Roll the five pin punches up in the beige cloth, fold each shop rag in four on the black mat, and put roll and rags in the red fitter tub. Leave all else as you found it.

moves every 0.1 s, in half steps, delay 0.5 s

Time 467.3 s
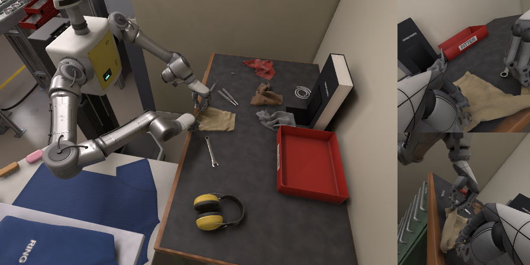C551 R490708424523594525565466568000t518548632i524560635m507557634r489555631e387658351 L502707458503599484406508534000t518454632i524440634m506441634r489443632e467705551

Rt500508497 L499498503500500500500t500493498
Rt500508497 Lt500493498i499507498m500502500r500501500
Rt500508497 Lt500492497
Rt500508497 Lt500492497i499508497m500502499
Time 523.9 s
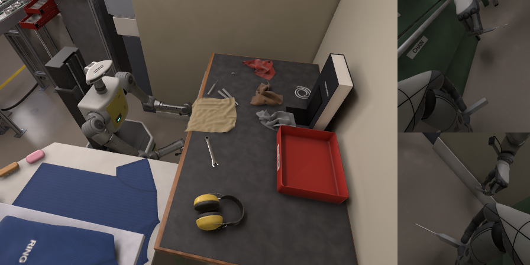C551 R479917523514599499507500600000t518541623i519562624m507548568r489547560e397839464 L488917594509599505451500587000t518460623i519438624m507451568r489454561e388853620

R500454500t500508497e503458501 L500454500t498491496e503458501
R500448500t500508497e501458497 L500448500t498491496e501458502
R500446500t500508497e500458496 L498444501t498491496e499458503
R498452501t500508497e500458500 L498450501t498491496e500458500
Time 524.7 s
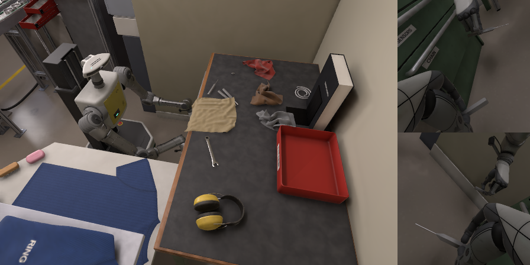C551 R479902523514599499507500600000t518541623i519562624m507548568r489547560e397825464 L488902594509599505451500587000t518460623i519438624m507451568r489454561e388839620

R499458498t500508497e503460501 L500458500t497491496e502460499
R499456498t500508497e501460502 L499456498t497491496e502460499
R498458501t500508497e502458504 L499456498t497491496e502460499
R498458501t500508497e502458504 L498458501t497491496e502460499
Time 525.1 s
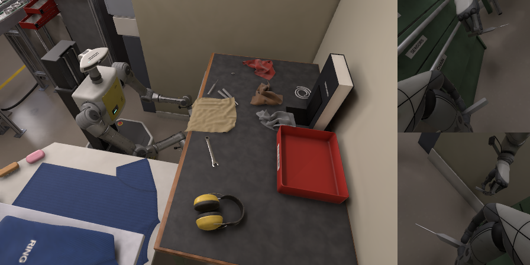C551 R479893523514599499507500600000t518541623i519562624m507548568r489547560e397816464 L488892594509599505451500587000t518460623i519438624m507451568r489454561e388830620

R500460500t500508497e503458503 L498460501t497491496e502460499
R500460500t500508497e503458503 L499460498t497491496e502460499
R497458499t500508497e502460504 L499458498t497491496e502460499
R497454499t500508497e501458502 L500454500t497491496e502458499
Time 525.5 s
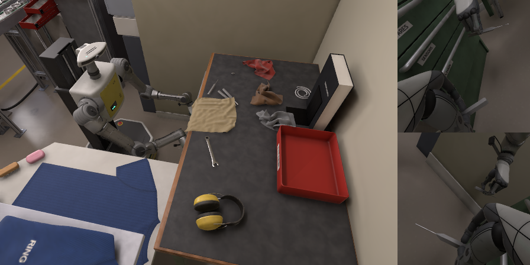C551 R479884523514599499507500600000t518541623i519562624m507548568r489547560e397807464 L488883594509599505451500587000t518460623i519438624m507451568r489454561e388821620

R497454499t500508497e503456501 L498454501t497491496e502458499
R500456500t500508497i501493497e503456503 L498456501t497491496e502458499
R500458500t500508497e504458505 L499458498t497491496e504458498
R500456500t500508497e503458501 L499456498t497491496e502460499
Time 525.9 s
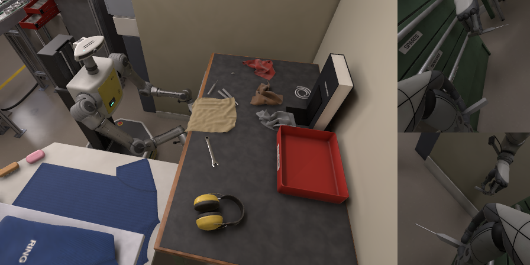C551 R479875523514599499507500600000t518541623i519562624m507548568r489547560e397799464 L488875594509599505451500587000t518460623i519438624m507451568r489454561e388812620

R497458499t500508497e501458502 L500458500t497491496e502460499
R497456499t500508496e501458502 L498456501t497491496e502458499
R497456499t500508496e502458504 L499456498t497491496e504458498
R499454498t500508496e503456503 L499454498t497491496e502458499
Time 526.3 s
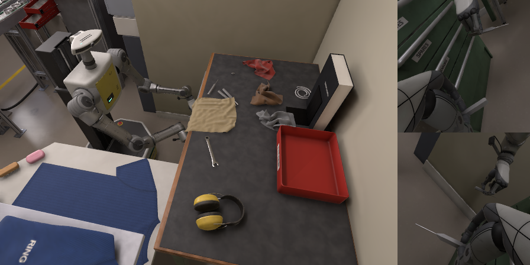C551 R479865523514599499507500600000t518541623i519562624m507548568r489547560e397790464 L488865594509599505451500587000t518460623i519438624m507451568r489454561e388803620

R500456500t500508497e503456503 L499456498t497491496e502458499
R500458500t500508497i501492496e503456503 L498458501t497491496e502458499
R497458499t500508497e503458503 L498456501t497491496e502458499
R497456499t500508497e501458502 L499454498t497491496e502458499
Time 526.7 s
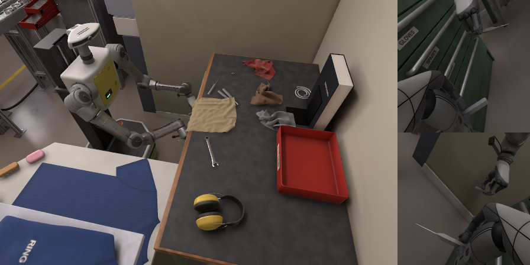C551 R479857523514599499507500600000t518541623i519563624m507548568r489547560e397781463 L488857594509599505451500587000t518460623i519438624m507451568r489454561e388794620

R497454499t500508497e503458501 L499454498t497491496e504458498
R500456500t500508497e503456503 L500456500t497491496e504458498
R500458500t500508497e503456503 L498456501t497491496e504458498
R497458499t500508497e502458504 L497458499t497491496e502458499
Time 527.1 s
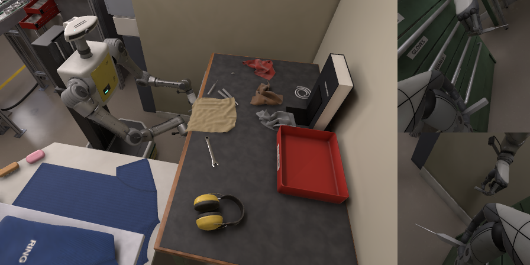C551 R479848523514599499507500600000t518541623i519562624m507548568r489547560e397772464 L488848594509599505451500587000t518460623i519438624m507451568r489454561e388785620

R497456499t500508497e502458504 L499458498t497491496e504458498
R497456499t500508497e503458503 L499456498t497491496e504458498
R500456500t500508496e503456503 L499454498t497491496e504458498
R499458498t500508496e503456503 L497456499t497491496e502458499
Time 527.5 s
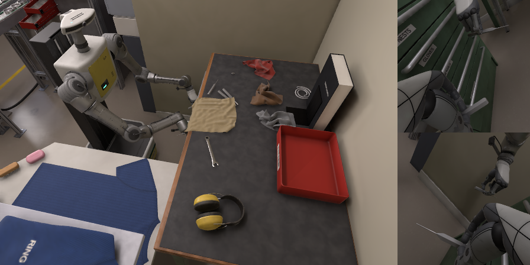C551 R479839523514599499507500600000t518541623i519562624m507548568r489547560e397763464 L488839594509599505451500587000t518460623i519438624m507451568r489454561e388776620

R497456499t500508497e503456503 L498456501t497491496e502458499
R497456499t500508497e503456503 L498458501t497491496e504458498
R497460499t500508497e502456505 L499460498t497491496e505458498
R497468499t500508497e504456509 L499466498t497491496e505458496
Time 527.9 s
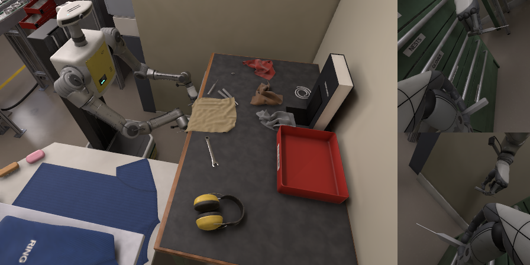C551 R479831523514599499507500600000t518541623i519562624m507548568r489547560e397754464 L488830594509599505451500587000t518460623i519438624m507451568r489454561e388768620

R497474499t500508497e504466509 L499474498t497491496e505468496
R500480500t500508497e504480505 L497480499t497491496e504482498
R500488500t499508497e503490503 L497486499t497491496e502492499
Rt499508497e503494503 Lt497491496
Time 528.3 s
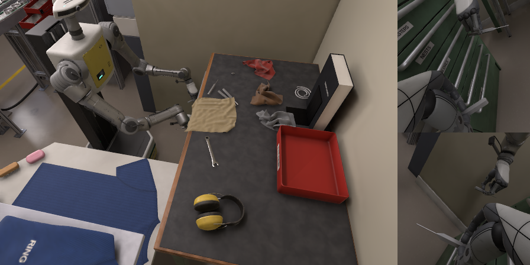C551 R479822523514599499507500600000t518541623i519562624m507548568r489547560e397745464 L488822594509599505451500587000t518460623i519438624m507451568r489454561e388758620

R497494499t499508497 Lt497491496
Rt499508497 Lt497491496
R497496499t499508497 Lt497491496
Rt499508497 Lt497491496
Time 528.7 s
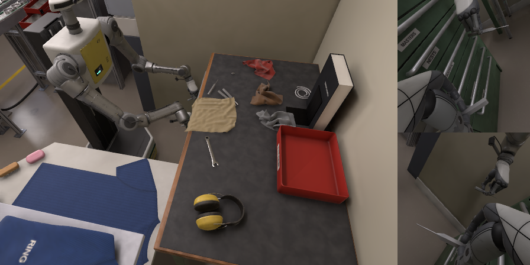C551 R479817523514599499507500600000t518541623i519562624m507548568r489547560e397740465 L488817594509599505451500587000t518460623i519438624m507451568r489454561e388754620

R497494499t499509497 L500494500t497491496
R497484499t499509496e503484503 L500484500t497491496e504486500
R497466499t499508496e503466503 L497466499t497491496e504468498
R498452501t499508496e503454503 L497452499t497491496e502456499
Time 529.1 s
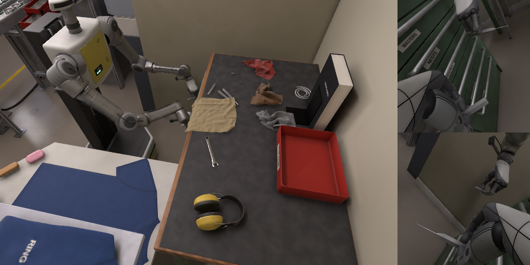C551 R479817523514599499507500600000t518541623i519562624m507548568r489547560e397740464 L488817594509599505451500587000t518460623i519438624m507451568r489454561e388754620

R497448499t499508497e503454501 L497446499t497491496e503456501
R499448498t499508497e504456498 L499448498t497491496e503458501
R499454498t499508497e503458503 L499456498t497491496e504458500
R497468499t499509497e504458509 L497468499t497491496e505460496
Rt499509497 Lt497491496
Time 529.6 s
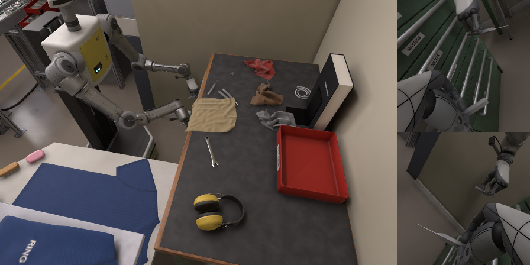C551 R479811523514599499507500600000t518541623i519562624m507548568r489547560e397734464 L488811594509599505451500587000t518460623i519438624m507451568r489454561e388748620

Rt499509496 Lt497491496
Rt499508496 Lt497491496
Rt499508496 L500496500t497491496
Rt499508496 Lt497491496
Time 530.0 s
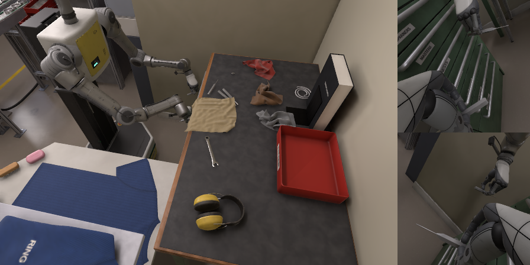C551 R479802523514599499507500600000t518541623i519562624m507548568r489547560e397725464 L488802594509599505451500587000t518460623i519438624m507451568r489454561e388739620

R499494498500502500500t499508497 L499494498t497491496
R498490495502504499500t499509497 L498488495t497491496
R495484489502506499500t499509497 L497480493499498498500t497491496
R492476482503510501500t499509497 L495472489499496498500t497491496
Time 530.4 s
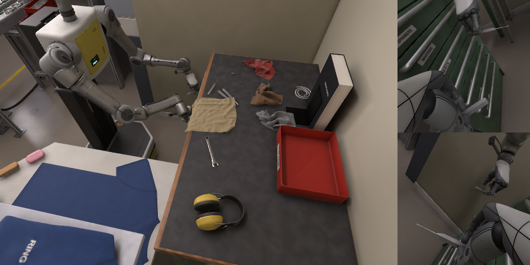C551 R479802523514599499507500600000t518541623i519562624m507548568r489547560e397725464 L488802594509599505451500587000t518460623i519438624m507451568r489454561e388739620

R492470477503512501500t499508496 L495466485498494501500t497491496
R492464473503516501500t499508496 L495458480498492501500t497491496
R490456467503518501500t499508496 L494450478497492499500t497491496
R487450462505522502500t499508497 L493442475497492499500t497491496
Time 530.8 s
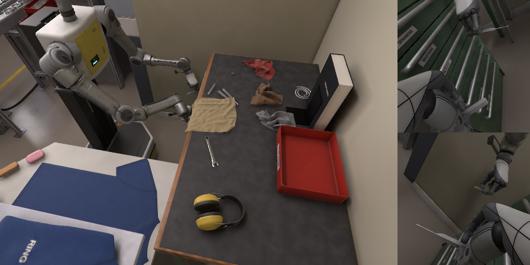C551 R478801522514599499510499599000t518541623i519562624m507548568r489547560e396726462 L488800593510599504451501587000t518460623i519438624m507451568r489454561e387739620

R488446459505524502500t499508497 L494436472497490499500t497491496
R487444457505526502500t499508497 L493436470496490500500t497491496
R485444458503526503500t499509496 L493436470496490500500t497491496e499506478
R487444457503524503500t499509496 L493436470497490499500t497491496e502506475
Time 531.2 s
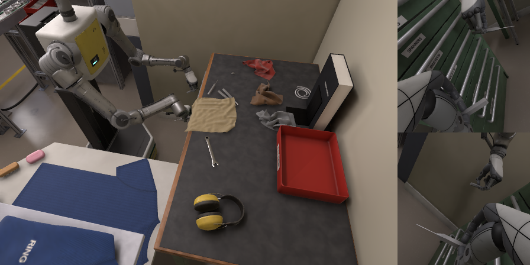C551 R476792515513599500524497597000t518541623i519562624m507548568r489547560e390729455 L487790589510599503445503584000t518460623i519438624m507451568r489454561e385740619

R488442459505524502500t499509496 L493436470497490499500t497491496e504504476
R488442459505526502500t498508497 L494436472496490500500t497491496
R488442464503526503500t498508497 L494436472496488500500t497491496
R489440466503526503500t498508496 L494436472498488501500t497491496
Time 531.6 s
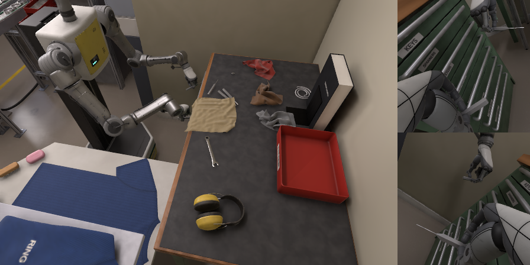C551 R474781507512599501540494591000t518541623i519562624m507548568r489547560e381732447 L486778584510600501440505580000t518460623i519438624m507451568r489454561e383741615

R490438467505526502500t498509496 L493436470496490502500t497491496
R492436468507526501500t498509496 L495436469496490500500t497491496
R491436471507526501500t498509497 L497436469497488499500t497491496
R492434473504526500500t498509497 L497436469497488499500t497491496e523498483
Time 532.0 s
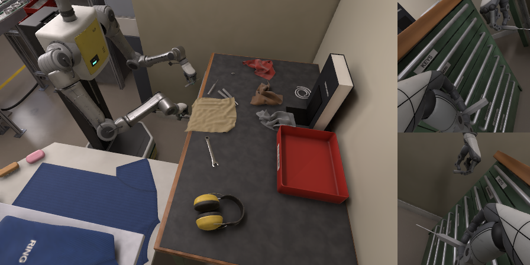C551 R472769499511599502557492582000t518541623i519562623m507548568r489547560e375733443 L485765578511599499433507574000t518460623i519438624m507451568r489454561e383742611

R493432475504526500500t498509497 L497436470495488498500t497491496e527492501
R494432481507528501500t498508496e502506514 L497438470495488498500t497491496e529492496
R494432483507528501500t498508496e506504517 L497438470497488497500t497491496e531494477
R494432483506526499500t498508496e513500514 L497436469497488499500t497491496e536490483
